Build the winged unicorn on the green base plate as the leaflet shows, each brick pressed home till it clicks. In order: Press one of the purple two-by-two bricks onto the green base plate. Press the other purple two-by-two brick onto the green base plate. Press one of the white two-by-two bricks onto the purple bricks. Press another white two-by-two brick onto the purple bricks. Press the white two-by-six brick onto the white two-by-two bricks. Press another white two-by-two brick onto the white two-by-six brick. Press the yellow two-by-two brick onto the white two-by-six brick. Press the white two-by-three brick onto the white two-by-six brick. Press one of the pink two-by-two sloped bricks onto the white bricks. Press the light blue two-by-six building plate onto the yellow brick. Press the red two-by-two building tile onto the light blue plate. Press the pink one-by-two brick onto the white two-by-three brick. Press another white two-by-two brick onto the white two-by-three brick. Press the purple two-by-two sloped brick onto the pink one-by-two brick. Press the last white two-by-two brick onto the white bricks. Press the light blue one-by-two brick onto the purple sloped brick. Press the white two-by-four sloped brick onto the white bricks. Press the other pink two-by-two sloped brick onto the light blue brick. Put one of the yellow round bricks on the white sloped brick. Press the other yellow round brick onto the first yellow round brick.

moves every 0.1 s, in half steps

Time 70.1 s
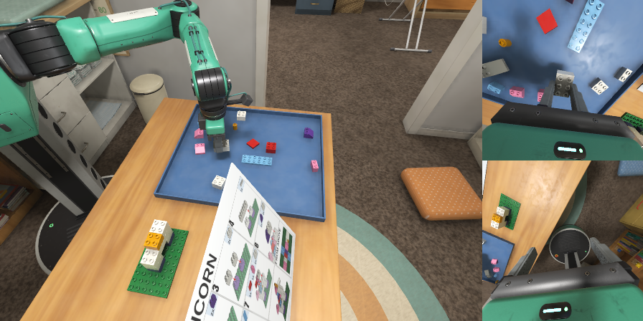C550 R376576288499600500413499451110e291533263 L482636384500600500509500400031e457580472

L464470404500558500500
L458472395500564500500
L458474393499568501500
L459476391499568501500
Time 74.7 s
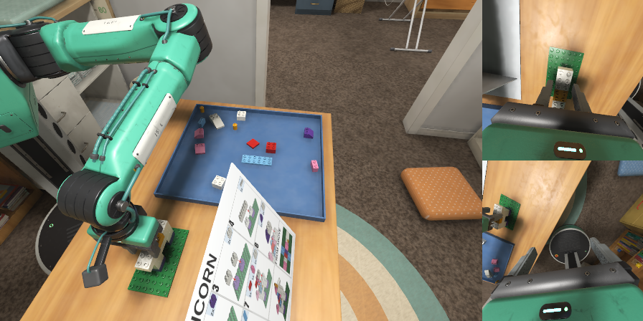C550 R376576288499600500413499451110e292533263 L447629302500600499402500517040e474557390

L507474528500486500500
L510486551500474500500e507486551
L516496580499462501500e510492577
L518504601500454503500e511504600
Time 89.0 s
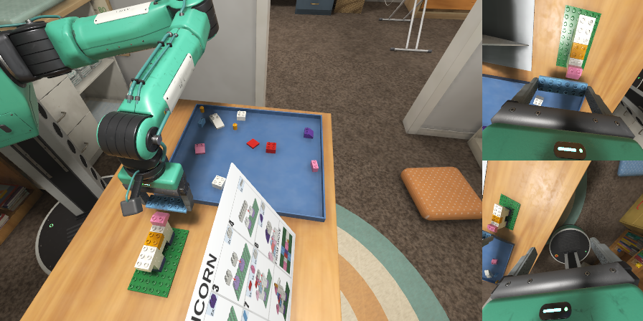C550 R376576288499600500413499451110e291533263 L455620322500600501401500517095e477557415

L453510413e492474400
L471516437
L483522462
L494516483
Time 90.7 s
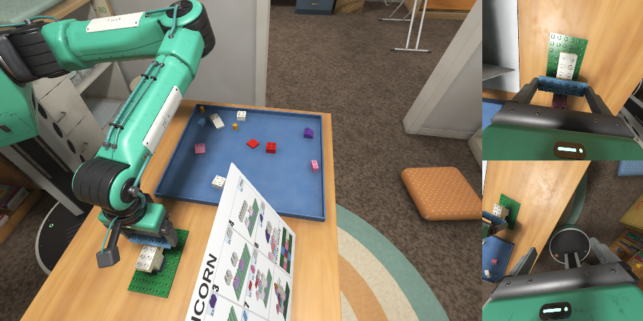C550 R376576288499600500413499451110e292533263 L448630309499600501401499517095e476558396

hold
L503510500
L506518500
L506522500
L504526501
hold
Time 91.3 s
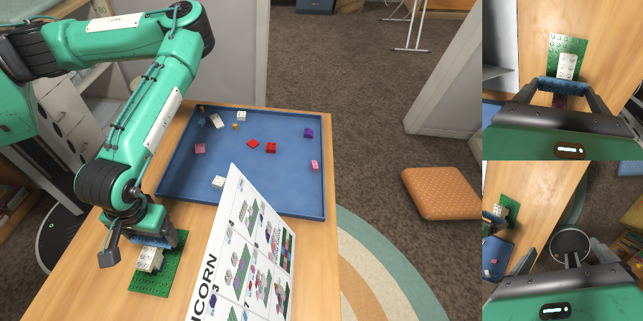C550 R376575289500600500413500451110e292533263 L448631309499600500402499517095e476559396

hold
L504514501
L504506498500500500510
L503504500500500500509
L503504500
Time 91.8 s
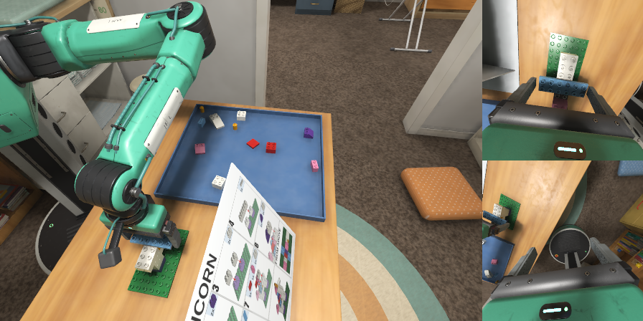C550 R376576288499600500413499451110e292533263 L449631309499600500401499517105e476559396

hold
L501498499
L501486499e496480493
L504472498
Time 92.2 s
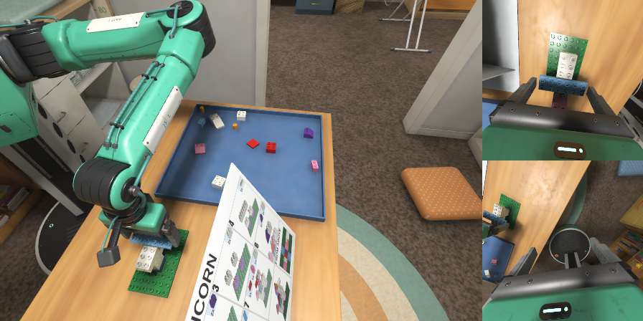C550 R376576288499600500413499451110e291533263 L449629309499600500402499517104e475557396

L504464501
L509464508501498501460
L521472525501492501460
L536482547500486500460
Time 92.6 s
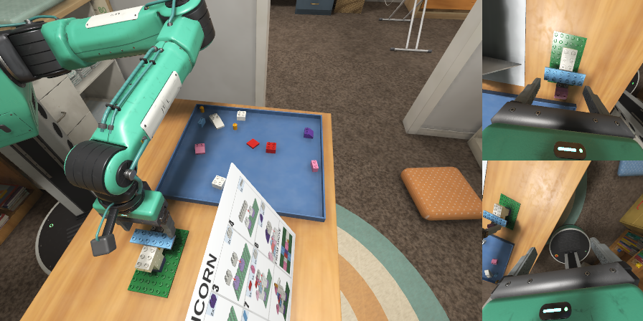C550 R376576288499600500413500451110e292533263 L450621312499600501401499515077e476555401

L551494575500478500469
L564500595500472500500e502510603
L573506603500470500500
L573514606500468500500
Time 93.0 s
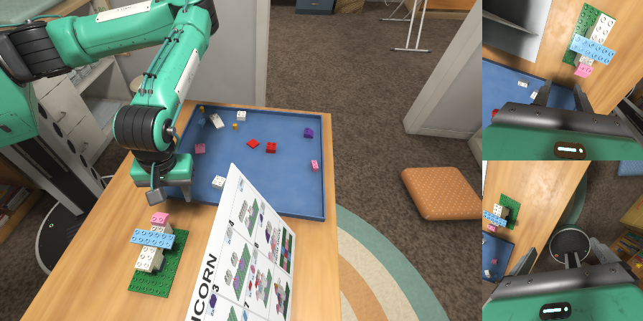C550 R376576288499600500413499451110e292533263 L463620331500600500400500495046e476559423

L573522606503468500500
L573526606503468500500
L573532606500468500500
L573536606500468500500
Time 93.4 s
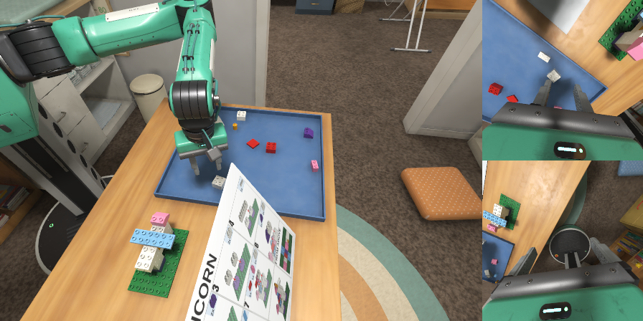C550 R376576288499600500413500451110e291533263 L479625355499600500404499471046e471568447

L573536606501468499500
L573536606501468499500
L573538606500468500500e455536575
L572538605500468500500e457538564
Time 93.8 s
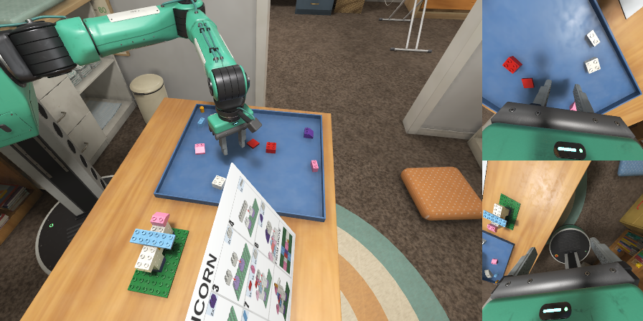C550 R376576288499600500413500451110e291533263 L495632379500600499415499448046e463576465

L567534595501472499500e462530552
L557532580503476500500e470524538
L540528557503482500500e478518526
L527524533500490500500e482508522
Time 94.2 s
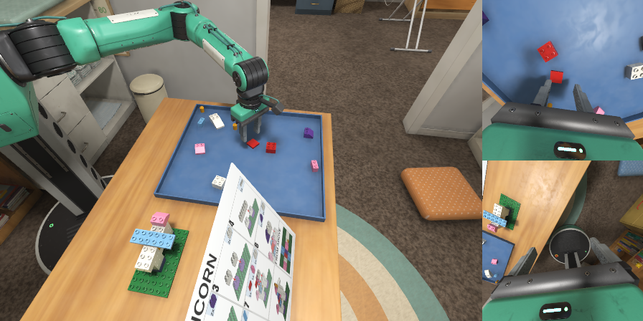C550 R376576288499600500413499451110e291533263 L507638397500600500426500433046e457581472

L513516515e488502516
Le493506507
hold
hold
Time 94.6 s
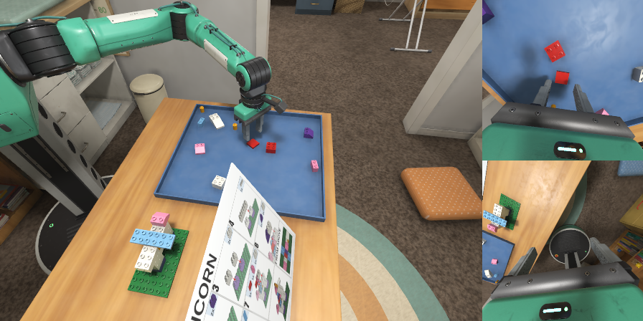C550 R376575288499600500413500451110e291533263 L508639399500600500427500432046e456581473

L506524500
L507544498
L506554500
L503552500
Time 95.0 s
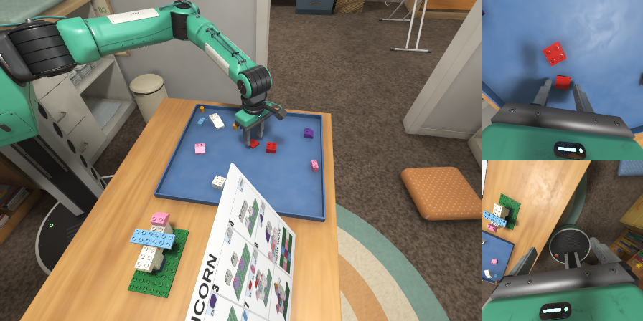C550 R376576288499600500413499451110e291533263 L509647399500600500427500432046e457580472

L503534500
hold
hold
L501504499500500500460
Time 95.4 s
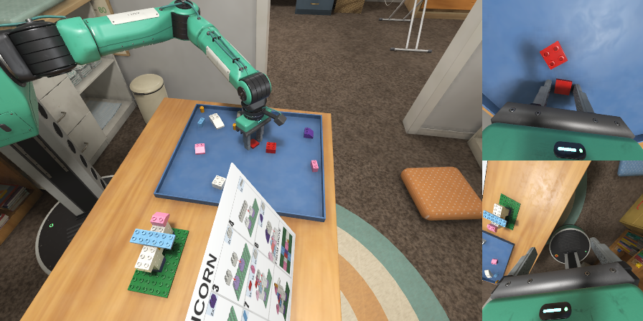C550 R376576288499600500413499451110e291533263 L509650399500600500427500432046e457580472

L501504499500500500460
L504504498500500500468
hold
hold
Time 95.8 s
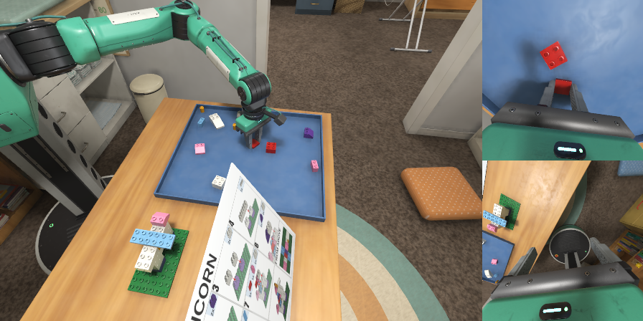C550 R376576288499600500413499451110e291533263 L509650399500600500427500432031e458580472

hold
L501490499
L501474499
L500464497500502500500
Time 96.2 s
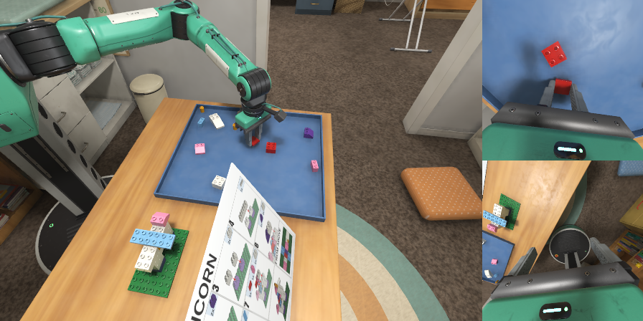C550 R376576288499600500413499451110e291533263 L509646398500600500427500432031e457580472

L498460490500506500500
L486460471501522501500e499506501
L471464449501540501500
L455466422500558500500
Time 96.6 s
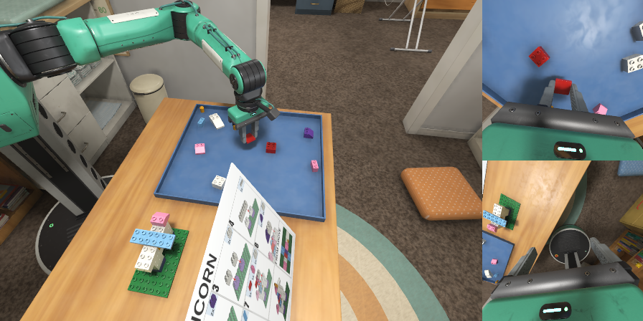C550 R376576288499600500413499451110e291533263 L504636391500600500413500450031e458580471

L441466404499574501500
L434468395500582503500
L432470391501584501500
L432472391500586500500
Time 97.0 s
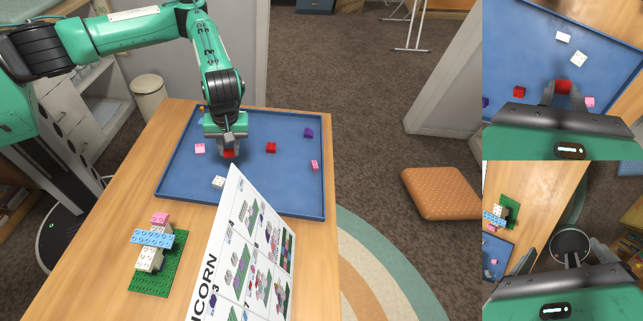C550 R376576288499600500413499451110e291533263 L488628367501600501401501511031e466573459

L431474392499586501500
L432476391500586503500e532454413
L432476391500586503500
L432478391499586501500
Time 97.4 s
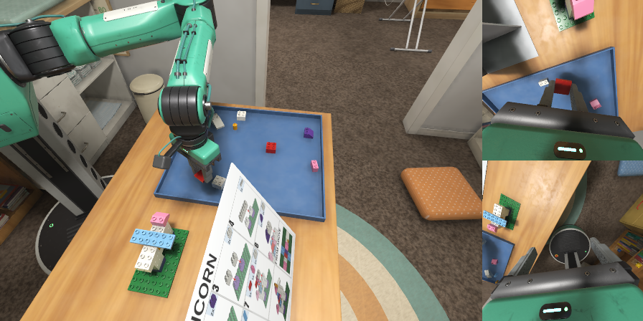C550 R376576288499600500413499451110e291533263 L472622344500600501429500570031e474564438

L432486391499586501500
L432490391499586501500
L432496393499584501500e503464382
L440502403500576500500e496468390
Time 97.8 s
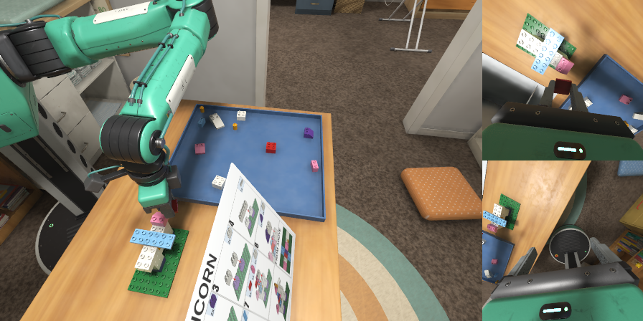C550 R376576288499600500413499451110e291533263 L458620323500600500478500598031e477557413

L449508417500566500500e492480405
L465518440499546501500
L482522464499528501500
L494516486
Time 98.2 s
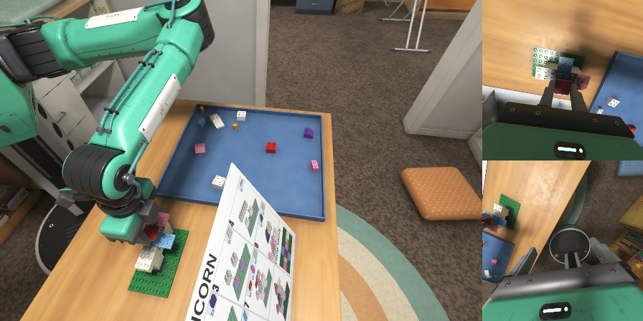C550 R376576288499600500413499451110e292533263 L449623309500600501517499599031e475555398

hold
L503504500500500500500
hold
hold
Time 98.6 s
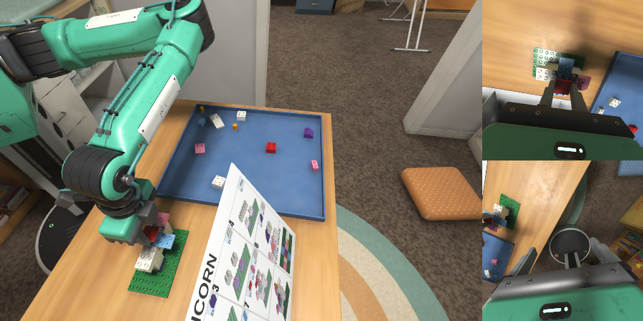C550 R376576288499600500413499451110e291533263 L449623309500600500517500599031e475556397

L503512500499502501500
L501520501
L501524501
L499524501
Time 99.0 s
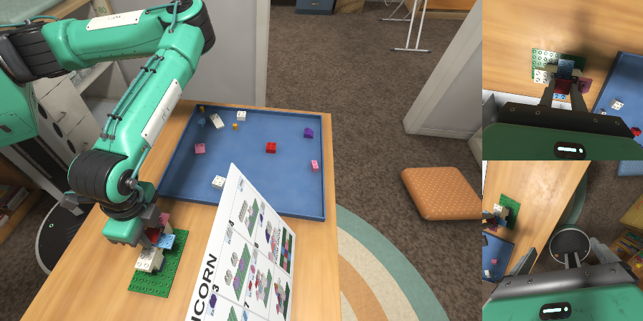C550 R376576288499600500413499451110e291533263 L449626309500600500518500598031e476557398

L497520500
L499516499
hold
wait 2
L503512500
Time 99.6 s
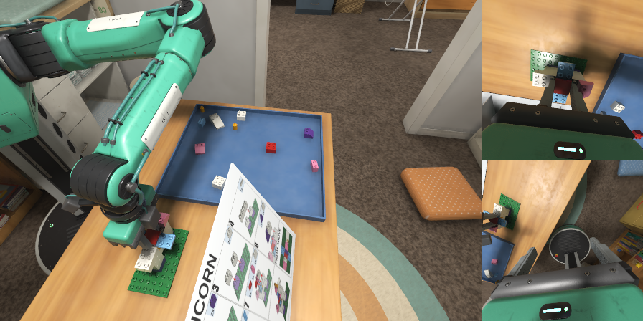C550 R376576288499600500413499451110e292533263 L448628309500600500518501598031e476558397

L504518501
L504522501
L504526501
hold
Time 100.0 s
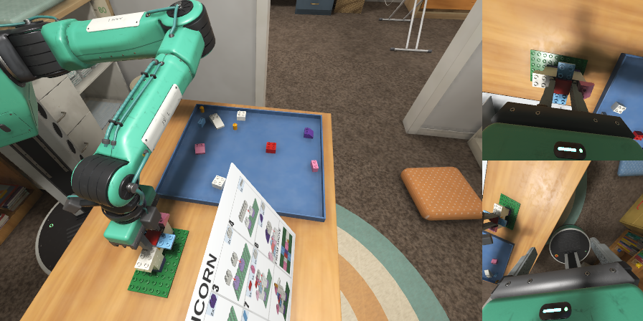C550 R376575288499600500413500451110e292533263 L448629309500600499518501598031e476559397

hold
hold
L504514501
L503506500501500501510e497486494
L503504500501500501506e499488499
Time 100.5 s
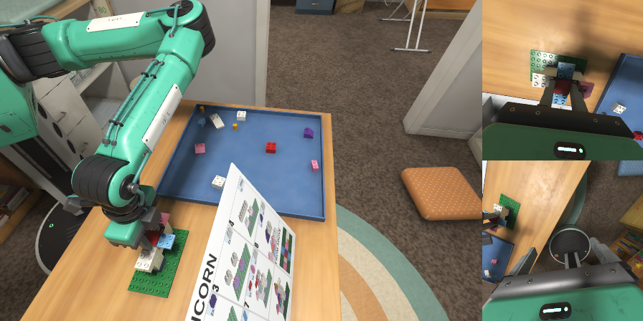C550 R376576288499600500413499451110e292533263 L448629309500600499518501598031e476558397

hold
hold
L501500499
L501488499
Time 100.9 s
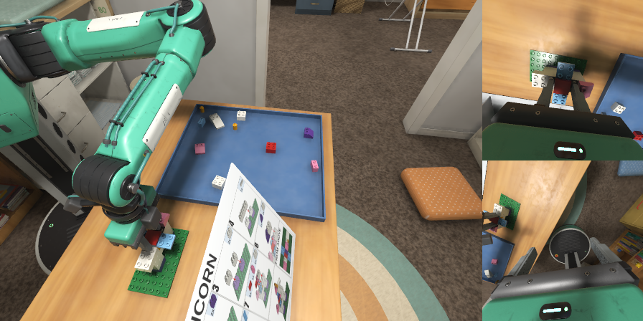C550 R376575288499600500413499451110e291533263 L448629310499600500518501598037e476558397

L503474500
L503466503
L503466508500498500509
L502476530
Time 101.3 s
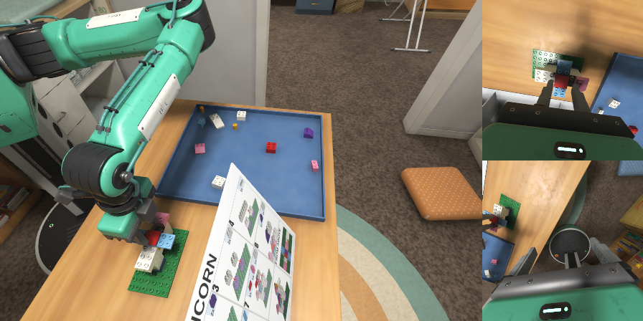C550 R376576288499600500413499451110e291533263 L448622311500600500517501599046e476556399

L506486555500498500500
L521496583500496500500e504502583
L540504600501494501500e502512606
L562510601501494501500e497522615
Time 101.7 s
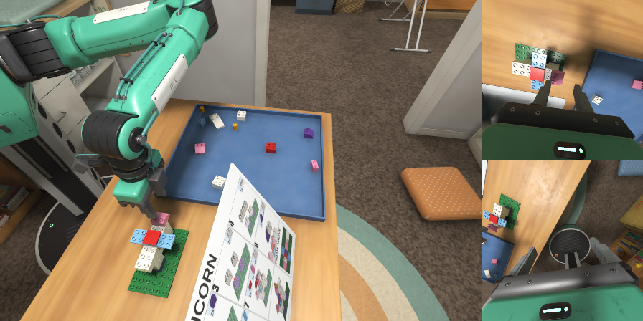C550 R376576288499600500413500451110e292533263 L453620328500600499514501599046e477558418

L581514595501494501500
L595520583501494501500
L603524574501494501500
L610524564501494499500
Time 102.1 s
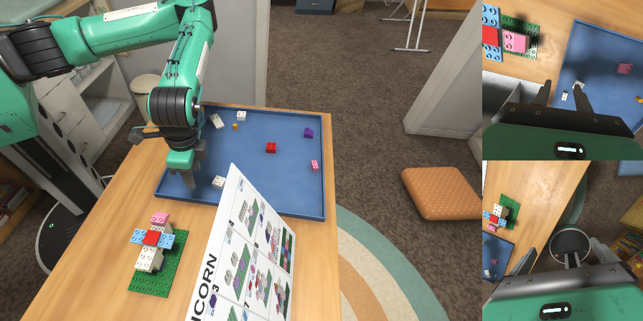C550 R376576288499600500413500451110e291533263 L472623346499600499510501600046e474565439

L614524557501494499500
L618526550501494499500
L621530547501494499500
L623530541501494499500
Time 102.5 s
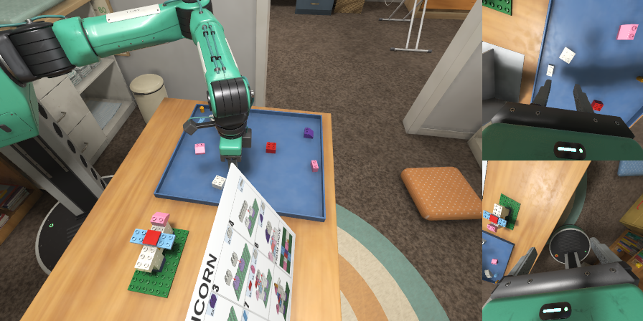C550 R376576288499600500413500451110e291533263 L498628358500600500505500600046e472569446

L624528537500494500500e500494492
L624528531500494500500e506490481
L626526529500494497500e510490468
L625528527501494499500
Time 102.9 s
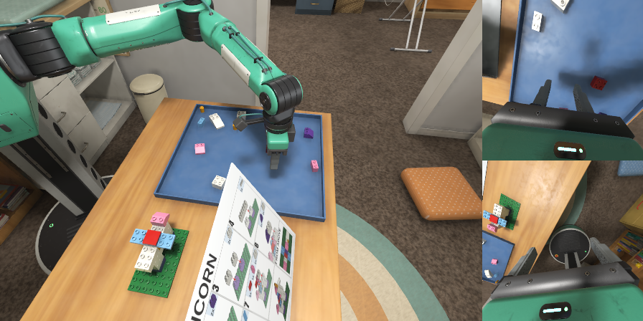C550 R376576288499600500413499451110e291533263 L524633366499600500500500600046e474567441

L625526524501494499500
L615524520
L600522513500496497500
L571520506
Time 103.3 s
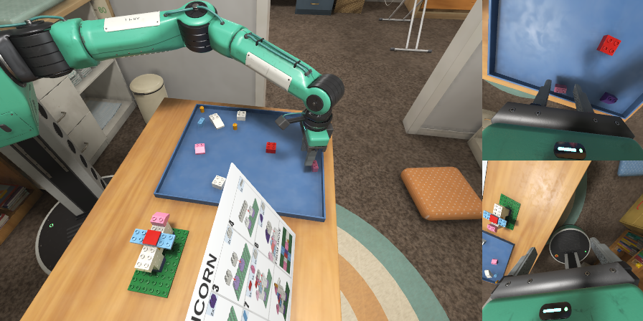C550 R376576288499600500413499451110e291533263 L549638371499600500497500600046e477568424

L544516503
L523510499
L511506497
hold
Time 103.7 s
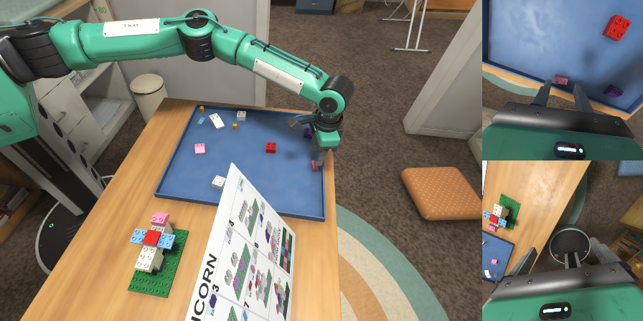C550 R376576288499600500413499451110e291533263 L554639372500600500496500600046e478570418

hold
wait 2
L506506497
hold
L506506497
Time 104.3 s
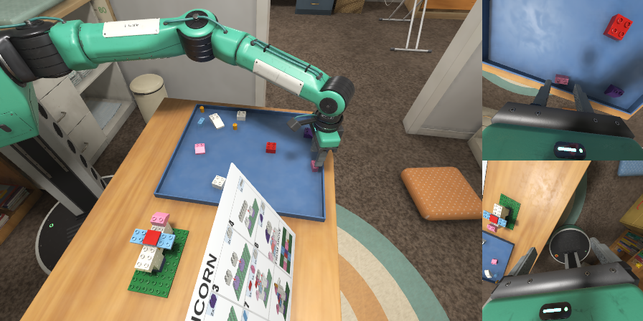C550 R376576288499600500413499451110e291533263 L554639372500600500496500600046e478570418

hold
hold
hold
L503524497
L501544496500502500500
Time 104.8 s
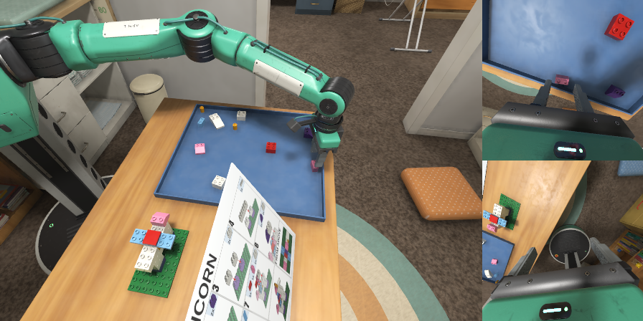C550 R376576288499600500413500451110e291533263 L554641371500600500496500600046e478571418

Re486498498 L504550496e500502503
L506544497
L504526498
L503512500
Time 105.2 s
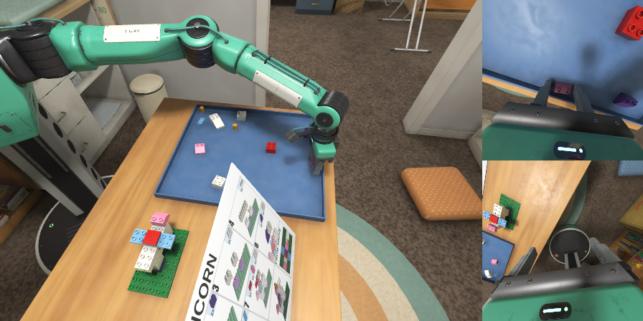C550 R376576288499600500413499451110e291533263 L554649371500600500497500600046e478573416

hold
L506504500501500501460
L506506500501500501460
L504506498500500500460
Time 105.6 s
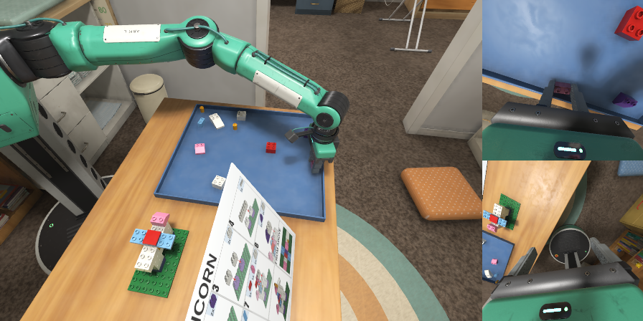C550 R376576288499600500413499451110e291533263 L554649371500600500497500600033e478573415

L504506498500500500490
L506506500500500500490
L506506500500500500490
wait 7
L506506500
hold
hold
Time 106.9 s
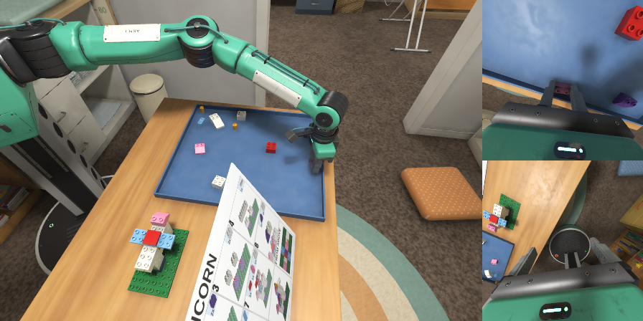C550 R376576288499600500413499451110e291533263 L554649371501600500497500600031e478573416

L506492500
L504476498
L501464499
L494460500499498501500
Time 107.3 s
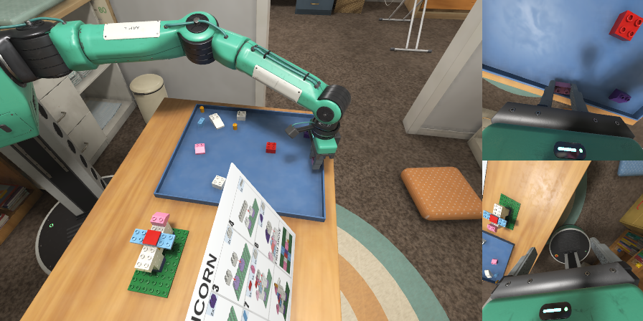C550 R376576288499600500413499451110e291533263 L554643371501600500497500600031e478571418

L473464502500490503500
L451470506501484501500
L421474509500478500500
L397476508499472501500
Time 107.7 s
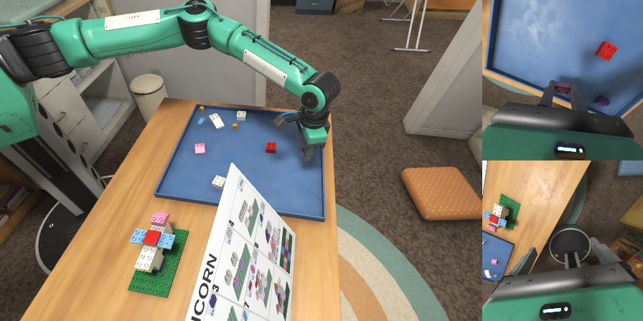C550 R376576288499600500413499451110e291533263 L542635373501600500486500599031e475568433

L384478501499468501500
L380480494500466503500
L379480486500466503500
L379482477500466503500
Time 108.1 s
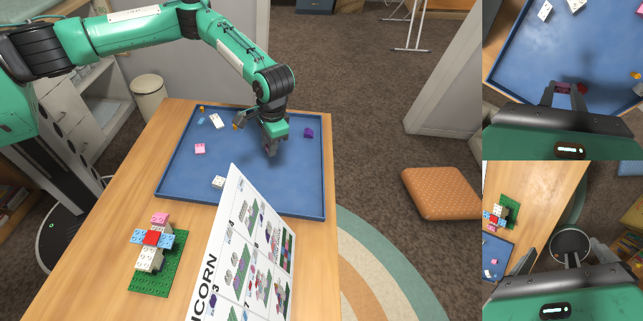C550 R376576288499600500413499451110e291533263 L515629372501600500462501592031e470571451

L381482469500466503500
L384482460500464503500
L389484449500464503500
L394486437500466503500
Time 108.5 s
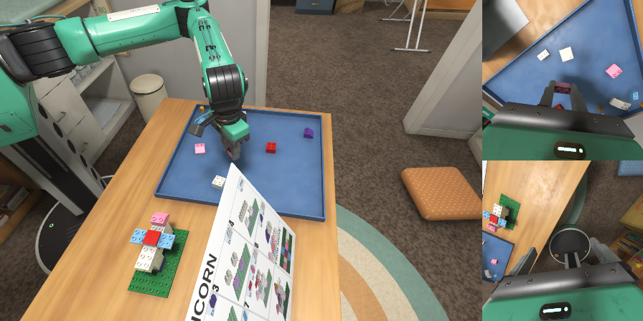C550 R376576288499600500413499451110e291533263 L489624364501600500439501579031e469571454

Re486496498 L401486424500466503500e519472450
L409486416500466503500e524460430
L417486407500466500500
L423490401500466500500
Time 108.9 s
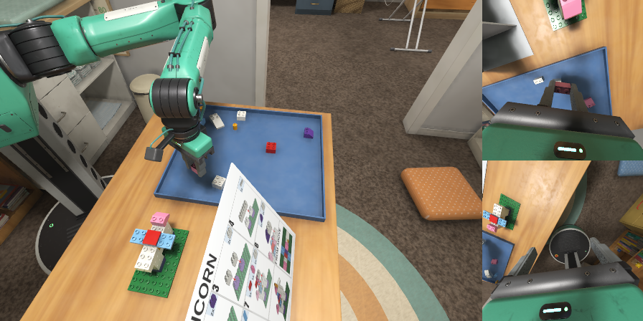C550 R376576288499600500413499451110e291533263 L468620347501600500420500560031e474564439

L434492395499466501500
L442496392499466501500e510454381
L451500386499466501500
L456502386499468501500
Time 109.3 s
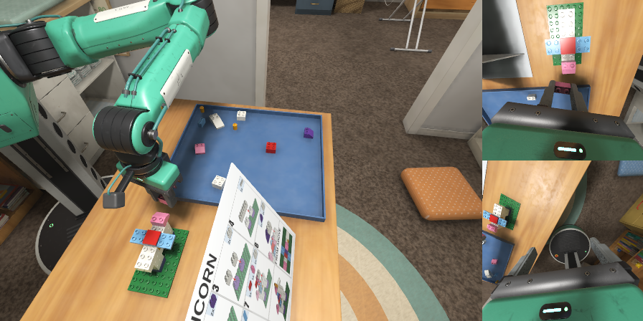C550 R376576288499600500413499451110e291533263 L454618323500600500407500538031e476555413

L465508394500470500500
L474512408499474499500
L485518434497482500500
L494522462497490500500
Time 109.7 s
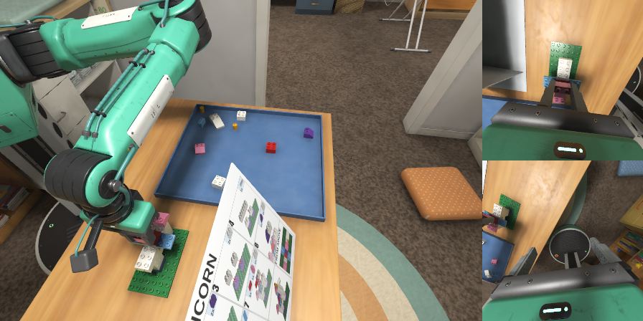C550 R376576288499600500413500451110e292533263 L447620303500600501402500519031e474553392

L499516483
L503508494500498500500
hold
L503504500
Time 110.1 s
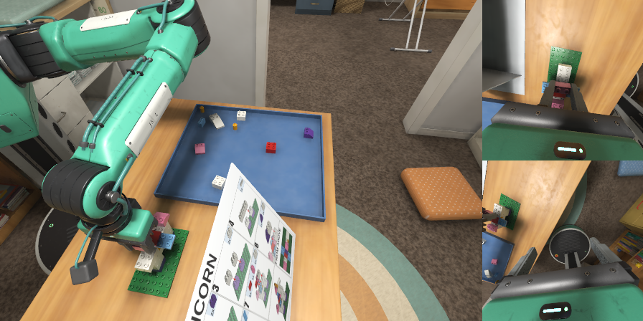C550 R376576288499600500413499451110e291533263 L447622301500600500401500517031e473554390

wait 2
L503502500
L501502501
L500502500e497486497
hold
